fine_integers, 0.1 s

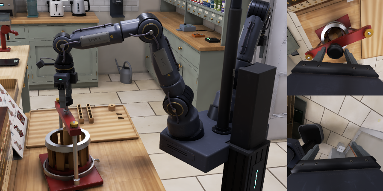R 182 -567 1166, 0 0 -100, 0 -100 0, 110. L 276 596 1168, -1 0 -100, 66 -75 0, 63. Base. Camera -883 1291 1704, 68 -64 -36, -68 -73 3
18241,-56650,116626,-31406,1,23,11000,27623,59561,116776,-29421,-11009,83,6287,0,0,0

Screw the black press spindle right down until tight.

18229,-56664,116621,-31404,0,32,11000,27678,59536,116740,-25541,-18312,92,6287,-2,0,-1
